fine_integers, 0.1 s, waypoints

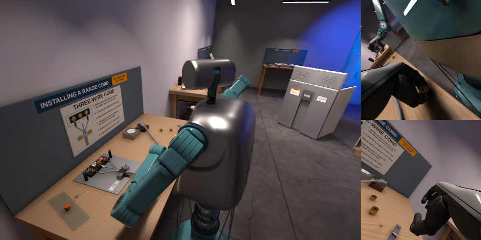R 376 -498 132, 65 2 -76, 76 -16 64, 18, tips 17 23 106, 17 70 108, 6 44 75. L 224 14 18, 0 0 -100, 10 99 0, 16, tips 15 -30 124, 25 -60 126, 7 -62 125. Base. Camera -133 673 723, 39 -80 -45, -89 -45 4
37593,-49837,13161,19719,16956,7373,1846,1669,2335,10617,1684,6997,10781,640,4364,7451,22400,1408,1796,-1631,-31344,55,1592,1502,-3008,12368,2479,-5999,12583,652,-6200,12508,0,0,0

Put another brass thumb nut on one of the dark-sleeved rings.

37560,-49785,13196,19653,17035,7296,1853,1666,2345,10614,1672,6990,10783,641,4366,7463,23370,875,5693,-1585,-31366,28,214,1707,-4472,11928,2296,-5199,12334,626,-5562,12270,21,4,-3
